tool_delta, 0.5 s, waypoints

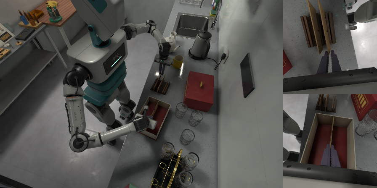R 53 941 473, 27 79 55, 90 0 -44, 2. L 156 932 879, -1 100 -1, -90 0 43, 10. Base. Camera 1000, -1 81 58, 100 1 0

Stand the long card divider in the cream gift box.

R500500500501500499498 L548503502500522500500 B500500500
